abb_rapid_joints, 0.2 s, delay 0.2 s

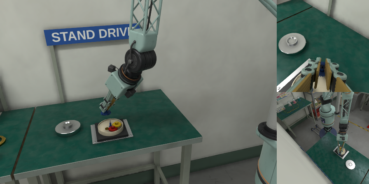R joints -63 43 129 -148 33 -6, 467 653 103, 51 38 -77, 59 -81 0, 12. Torso joints 153. Base. Camera -438 713 585, 88 -21 -42, -25 -97 -4
MoveAbsJ [-63.3,43.3,128.9,-147.9,32.9,-6.1], vmax, fine, tool0;
g_MoveTo 12.3;
Set_torso [152.9];
Set_base [0.0,0.0,0.0];

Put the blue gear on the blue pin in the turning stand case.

MoveAbsJ [-68.2,42.1,132.4,-142.9,34.9,-5.3], vmax, fine, tool0;
g_MoveTo 0.0;
Set_base [0.0,0.1,0.0];
